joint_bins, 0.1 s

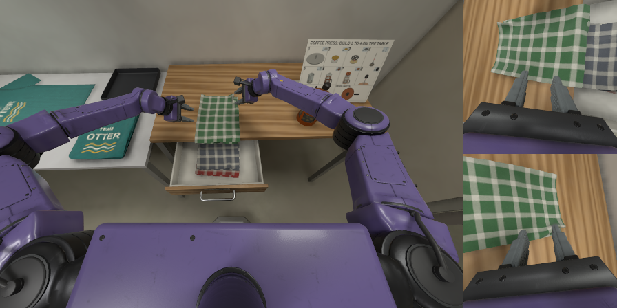R joints 85 20 80 58 92 43 -78, 715 -32 981, 44 50 -75, 86 2 51, 42. L joints 97 55 65 95 97 37 -78, 606 191 979, 41 -49 -77, -88 1 -47, 42. Torso joints 823. Base. Head 0 62. Camera 115 0 1521, 47 0 -88, 0 -100 0

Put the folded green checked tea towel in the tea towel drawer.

132 137 120 148 110 115 154 115 130 132 123 137 113 119 141 114 128 128 128 128 128 128
